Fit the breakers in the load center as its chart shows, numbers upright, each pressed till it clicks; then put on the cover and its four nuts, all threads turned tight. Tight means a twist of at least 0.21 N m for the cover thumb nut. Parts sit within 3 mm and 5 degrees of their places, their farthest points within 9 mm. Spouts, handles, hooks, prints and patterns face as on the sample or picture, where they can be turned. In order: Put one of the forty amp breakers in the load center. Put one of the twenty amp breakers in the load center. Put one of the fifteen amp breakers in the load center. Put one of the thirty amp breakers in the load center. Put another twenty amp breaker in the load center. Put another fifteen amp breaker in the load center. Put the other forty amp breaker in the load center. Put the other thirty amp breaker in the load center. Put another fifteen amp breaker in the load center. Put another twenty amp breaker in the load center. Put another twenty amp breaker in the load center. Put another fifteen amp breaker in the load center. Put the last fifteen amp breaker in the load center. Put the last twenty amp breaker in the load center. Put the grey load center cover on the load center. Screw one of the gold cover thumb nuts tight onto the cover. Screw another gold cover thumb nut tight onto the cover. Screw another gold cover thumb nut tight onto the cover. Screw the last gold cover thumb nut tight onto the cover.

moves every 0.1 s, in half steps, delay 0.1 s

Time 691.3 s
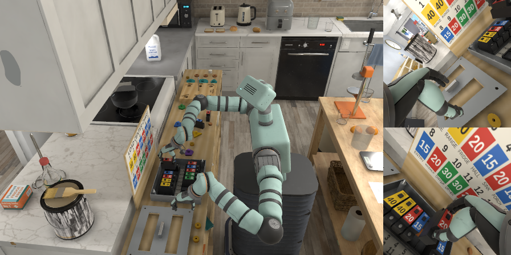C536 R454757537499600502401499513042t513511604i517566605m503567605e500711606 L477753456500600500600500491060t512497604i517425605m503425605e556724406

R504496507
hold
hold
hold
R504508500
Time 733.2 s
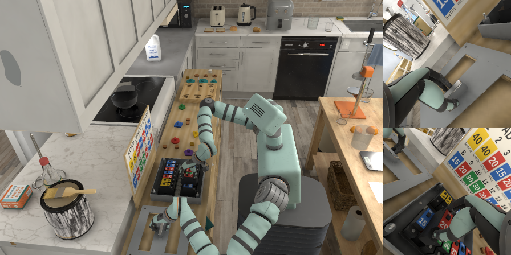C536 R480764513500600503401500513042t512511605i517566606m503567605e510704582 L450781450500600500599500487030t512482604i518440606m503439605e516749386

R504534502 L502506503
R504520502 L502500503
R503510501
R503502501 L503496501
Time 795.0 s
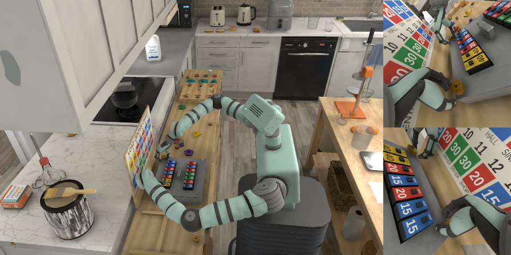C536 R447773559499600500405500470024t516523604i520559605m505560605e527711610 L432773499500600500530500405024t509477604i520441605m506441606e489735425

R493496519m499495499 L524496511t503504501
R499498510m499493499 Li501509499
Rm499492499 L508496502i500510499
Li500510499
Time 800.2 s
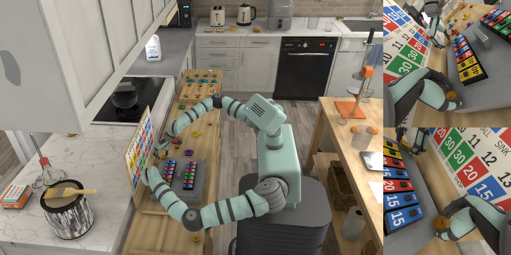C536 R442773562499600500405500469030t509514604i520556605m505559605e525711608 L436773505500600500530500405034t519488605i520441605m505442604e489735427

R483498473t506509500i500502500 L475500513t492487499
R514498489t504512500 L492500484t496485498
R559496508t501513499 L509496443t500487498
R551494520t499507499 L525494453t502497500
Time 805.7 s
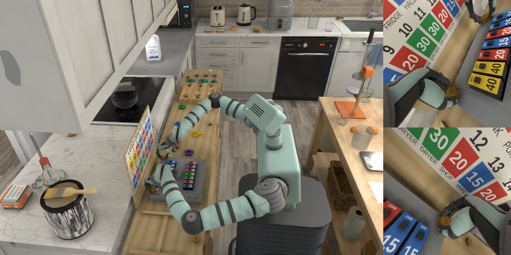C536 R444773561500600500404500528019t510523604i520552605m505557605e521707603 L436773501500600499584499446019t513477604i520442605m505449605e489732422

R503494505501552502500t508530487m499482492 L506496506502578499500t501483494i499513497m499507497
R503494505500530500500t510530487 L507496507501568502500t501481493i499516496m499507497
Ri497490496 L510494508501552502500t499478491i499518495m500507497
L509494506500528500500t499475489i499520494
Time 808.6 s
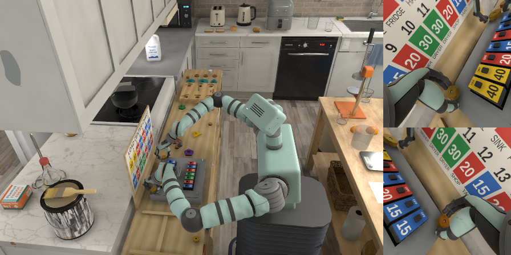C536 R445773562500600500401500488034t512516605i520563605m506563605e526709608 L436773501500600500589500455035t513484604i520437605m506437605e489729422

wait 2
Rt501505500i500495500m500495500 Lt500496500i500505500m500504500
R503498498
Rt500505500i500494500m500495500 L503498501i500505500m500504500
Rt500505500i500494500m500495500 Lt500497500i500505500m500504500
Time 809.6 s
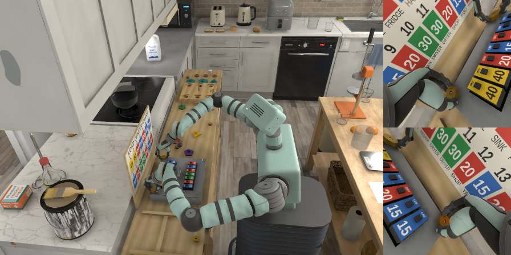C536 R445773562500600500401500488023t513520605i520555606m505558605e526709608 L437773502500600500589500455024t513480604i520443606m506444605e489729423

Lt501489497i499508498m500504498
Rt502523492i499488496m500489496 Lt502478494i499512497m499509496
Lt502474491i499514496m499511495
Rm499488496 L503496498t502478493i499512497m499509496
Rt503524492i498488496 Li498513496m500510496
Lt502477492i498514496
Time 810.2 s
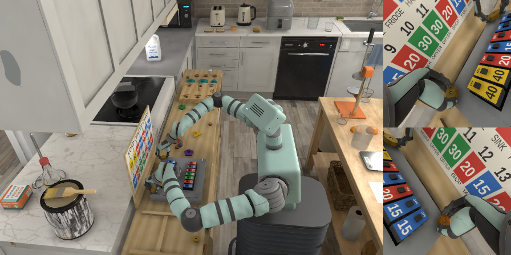C536 R445773562500600500401500488020t512522604i521555605m505556605e526709608 L437773502500600500589500455020t513477604i520444605m505446604e489729423

Lt503474490i498516495m500512495
Lt503471488i498517494m500513494
R502496499500508500500 L502496499500510500500t503470487i497518493
R502496499500524500500 L503496501500526500500
R501496497500542500500e483490480 L503496501502542499500m499513494
R500496500501554502500t505527489i497487495m500487494 L504496502502554499500
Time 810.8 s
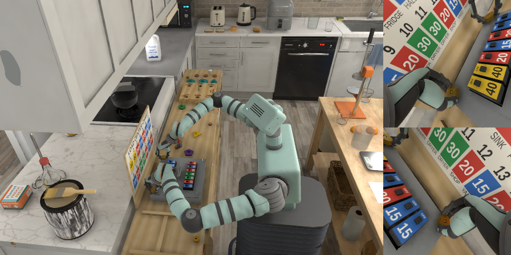C536 R445773562500600500400500493020t511522604i521555605m505556605e525709607 L436773501500600500586500450019t514477604i520444605m506447605e489730422

R501496502501560502500t505526490i497489496m500487495 L504496502500562500500
R502496503500564500500t505523492i498492498m500489496 L505496504500566500500t497471487
R502494506500560500500t506525490i498491497m499487494 L506496506501560502500t494471488i499520493m500511495
R502494506500550500500t508528488i498490496m498484493 L508496505501550502500
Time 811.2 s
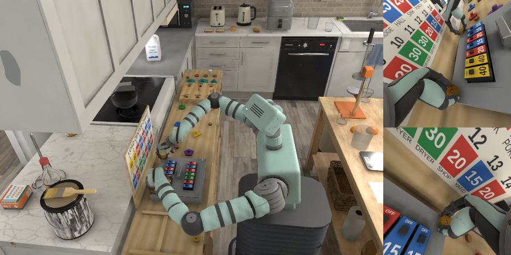C536 R444773561500600500408500540018t509523604i520551604m506557605e520707601 L436773501500600500554500416018t521476604i518442605m505449604e489732421

R504496507500534500500t511531486i498490496m498483492 L508496505500534500500t491472488
Rt513531486m498482492 L508496505500516500500
R505494508t514531486 Lt489472487i499521492m500509495
hold
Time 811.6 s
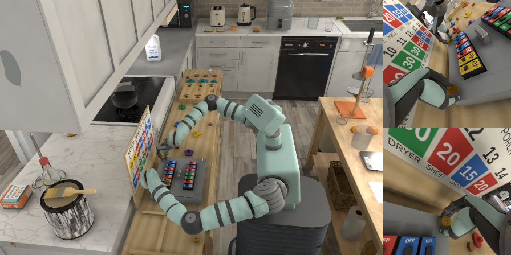C536 R444773561500600500421500561017t506524603i520550604m506557605e516706596 L435773501500600501532501405018t522476604i519442606m504450604e489733424

Lt488472487
Rt508517495i499495498m499490496 L509496504t495486496i499511497m501504498
R507494512t499500500i500499500m500499500 L510494505t501500500i499500500m501500500
Rt500499500i500501500m500501500 L510494505t501501500i499499500m501499500
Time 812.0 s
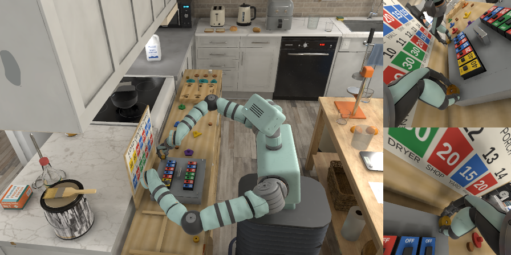C536 R444773561500600500421500561017t507524604i520550604m507557605e516706596 L436773501500600501532501405018t521476604i519442606m503449604e489733423

R508494509t500499500i500502500m500502500 Lt500502500i500499500m500498500
R509486506500502500500t500500499i499502500m500502500 L512482504t499502500i500499500m500498500
R508470505t500499500i499502500m500503500 L514462503t499503500i500498500m500497500
R506460501t502492500i499508500m499508500e501478494 L525452484500506500500t496508501i500493500m501489500
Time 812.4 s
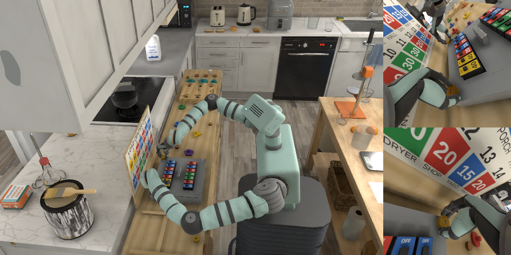C536 R444772562500600500421500562024t507520604i521554605m507559605e517705596 L436772502500600501531501405023t522478604i519439606m503446605e489733423

R502460499t504492500i500510500m499506500 L545462451500512500500t494507501i501495500m502489501
R498468494t504495500m499503499 L561478424499516498500t493505500i501498499
Rt504499500 L569490411499516498500t494502500m501497500
Rm500499500 L573496409499518498500
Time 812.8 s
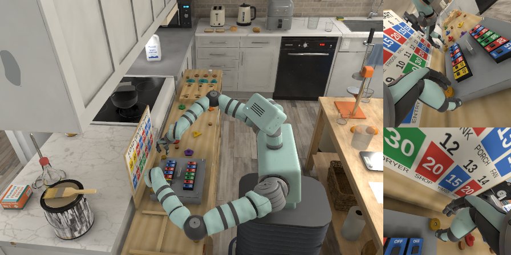C536 R445765563499600500422500562037t509514604i520562605m506566605e518700596 L444764495499600501525501403037t518485605i519434606m504437605e492730411

L577498412499518498500
L578498410499518498500
L578498410499520498500
R503496501 L577498412499520498500
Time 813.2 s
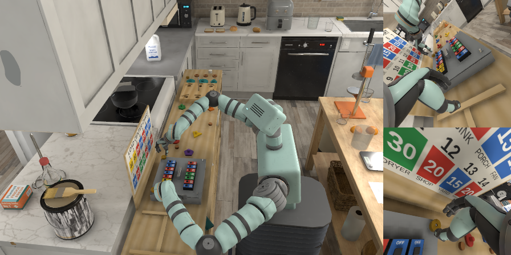C536 R444764562500600500422500562038t512514604i520564605m506565605e518700596 L462764473499600500511500401038t513486604i520435605m505435605e504729390

L576498410501518497500
L576500410501518497500
L577500412499518498500
L566520425498516497500
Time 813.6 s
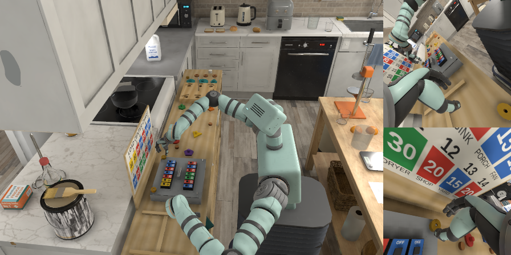C536 R444764562500600500422500562038t512514604i520564605m506565605e518700596 L478764453499600501497501400038t513486604i520435605m505435605e522722374

L547554447498512497500e544482479
L527570469499508498500
L511560488
L504538500
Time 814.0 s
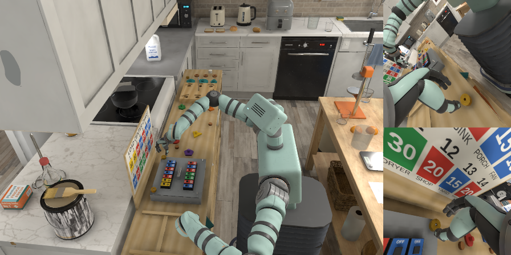C536 R444764562500600500422500562038t512514604i520564605m506565605e518700596 L489774441500600501488501401038t513486604i520435605m505435605e534717368

L503514501
hold
hold
hold
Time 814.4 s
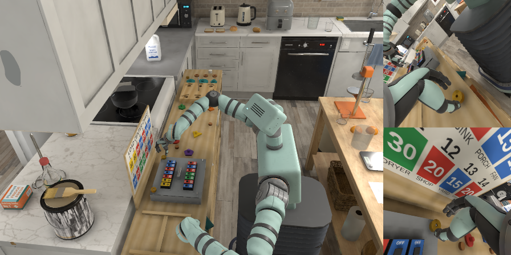C536 R444764562500600500422500562038t512514604i520564605m506565605e518700596 L489780441500600501487501401038t513486604i520435605m505435605e534720368

hold
hold
R502498503 L501498502
hold
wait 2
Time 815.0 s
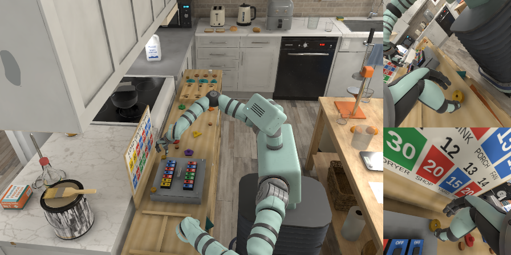C536 R444764562500600500422500562038t512514604i520564605m506565605e518700596 L489780441500600500487501401038t513486604i520435605m505435605e534721368

R505496523500494500500t500498501i500502501m500502500 L503514501t499495500i500504500m500505500
R508496550500488500500 L503530501498500501500
R509498577500482500500i500501500 L503528501t500495500m500505500
R509498601500476500500 L501518502t500495500i500503500m500505500
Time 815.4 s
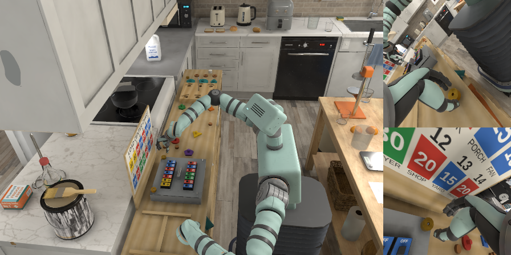C536 R445764569500600500418500557041t512512605i520566606m506566605e521701600 L489785440500600500487500401031t513482605i520439605m505439605e534723368

R512498613500474500500 L502510503t500496500i500503500m500505500
R512498617500472500500 L503504501t500496500i500504500m500505500
R511498616500472500500 Lt500501500m501500500
R510498614500472500500 Li500503501m500499500
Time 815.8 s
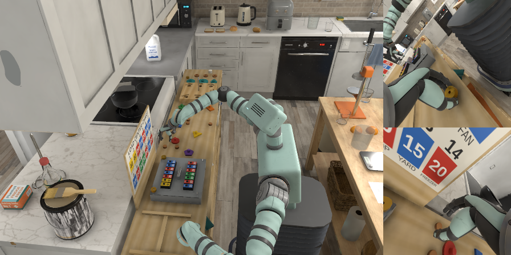C536 R446764594500600500408500539041t512512605i520566605m506567605e534704614 L489787441500600500487500401024t513479605i520442605m505444606e533725368

R509496612500472500500 Lt500496499i500499500m500502499
R511496607501474502500 Lt501488497i500502499m500506498
R508496585501478502500e515506509 Lt501485497i500504499m500507498
R507496557500486500500e502508503 L503492501t501487497i499505499
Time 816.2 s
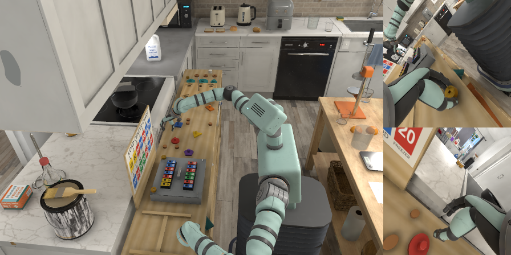C536 R448764619500600500402500520041t512512605i520566605m506567605e543707621 L489787441500600500487500401022t513478604i520442605m505444605e533725368

R505496527500492500500e498508501 L502472499m500507498
L502448499i499506498
R502496499503500501500 L502422499
L503408498t500488497
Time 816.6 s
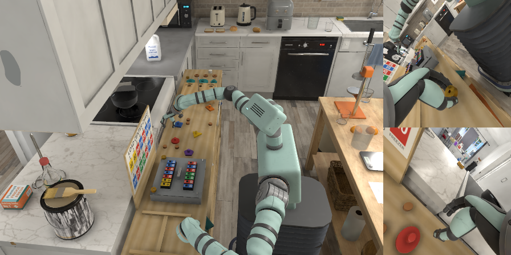C536 R448764624500600500401500515041t512512605i520566605m506567605e545707621 L489779441500600500487500401021t513477604i520442605m506444605e534721368

L503418501t500486496i499507499m499508497
L503438501t501484495i499507498m499509496
L502464499i499508498
Lm500509497
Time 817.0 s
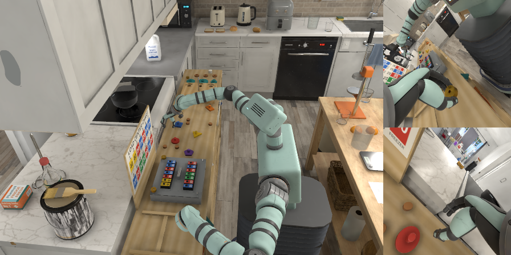C536 R448764624500600500401500515041t512512605i520566605m506567605e545707621 L489764441500600500487499401021t513477604i520443605m505445605e535712368

Lm500508497
hold
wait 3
R503496498 L503498498
hold
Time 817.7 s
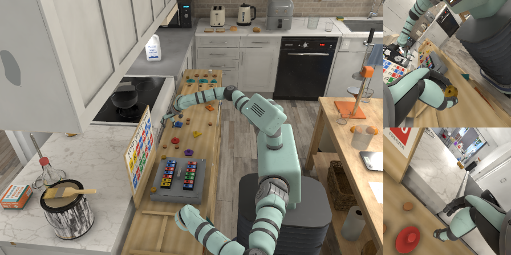C536 R448764624500600500401500515041t512512605i520566605m506567605e545707621 L489763441500600500487500401021t513477604i520443605m505445605e536711368

hold
hold
B500499500
B500495500
B500490500
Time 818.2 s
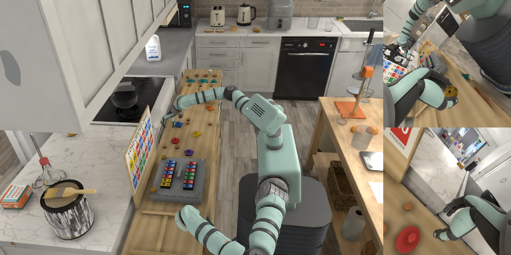C536 R448764624500600500401500515041t512512605i520566605m506567605e545707621 L489763441500600500487500401021t513477604i520443605m505445605e536711368

B500484500
B500479500
B500474501
B500469501
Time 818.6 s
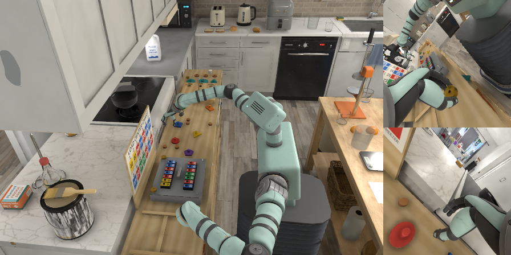C536 R449764630500600501401500515041t512512605i520566605m506567605e546707628 L490763447500600500487500401021t513477604i520443605m505445605e537711374

B501464500
B501460500
B500456501
Lt500484495 B500451501
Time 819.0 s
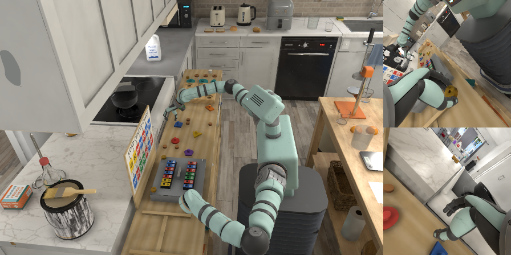C536 R451764645500600501401500515041t512512605i520566605m506567605e547707643 L492763462500600500487500401021t513477604i520443605m505445605e539711390

B501447501
B501444501
B500441501
B500438501
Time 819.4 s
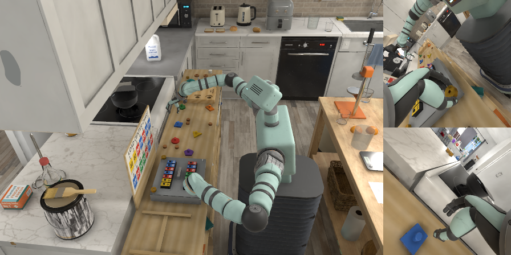C536 R454764668500600500401499514041t512512605i520566605m506567605e550707666 L496763485500600500488500401021t513477604i520443605m505445605e543711413

B501435500
B501433500
B500432501
B500430501
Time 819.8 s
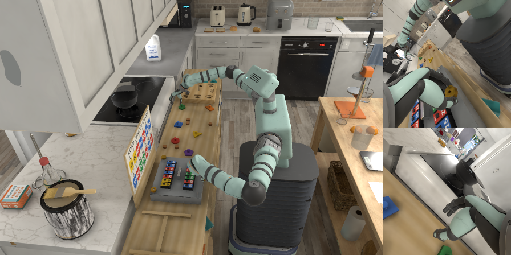C536 R457764693500600501401499514041t512512605i520566605m506567605e554707695 L499763510500600500488500401021t513477604i520443605m505445605e547711441

B501429501
B501428501
B501428501
B501428501
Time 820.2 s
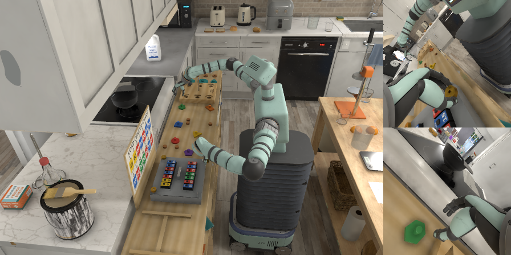C536 R461764728500600500401500514041t512512605i520566605m506567605e558707726 L504763545500600500488500401021t513477604i520443605m505445605e551711473

B500428501
B500429501
B501431501
B501433501
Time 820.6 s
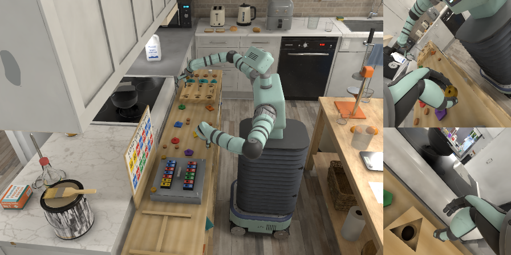C536 R465764759500600500401500513041t512512605i520566605m506567605e561707758 L508763577500600500489500401021t513477604i520443605m505445605e556711504

B500434501
B500436501
B501440501
B501443501
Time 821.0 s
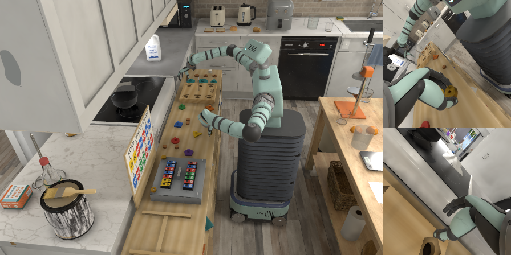C536 R468764788500600500401500513041t512512605i520566605m506567605e565707787 L512763606500600500489500401021t513477604i520443605m505445605e560711534

B500446501
B500450501
B501454501
B501458500
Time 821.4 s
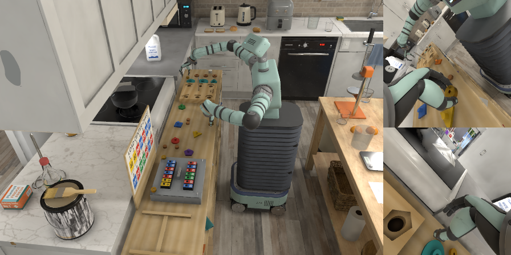C536 R471764812500600500401500513041t512512605i520566605m506567605e567707811 L515763630500600500489499401021t513477604i520443605m505445605e563711558

B500462500
B500467501
B500472501
B500477500
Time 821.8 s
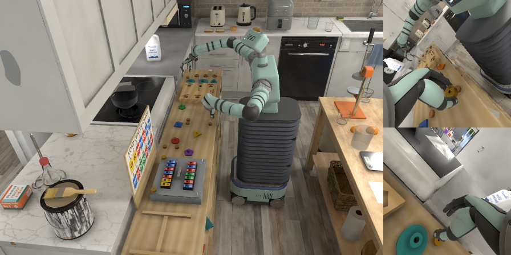C536 R473764828500600500401500513041t512512605i520566605m506567605e569707828 L517763645500600499489499401021t513477604i520443605m505445605e565711575

B500482500
B500487500
B500493500
hold
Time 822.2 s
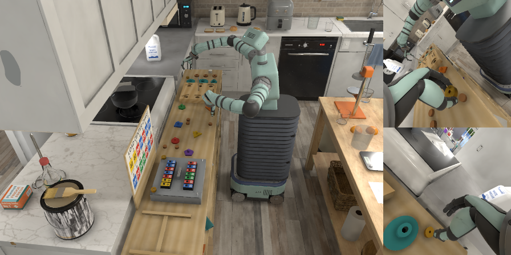C536 R474764838500600500401500513041t512512605i520566605m506567605e570707837 L519763655500600499489499401021t513477604i520443605m505445605e567711583

hold
hold
hold
hold
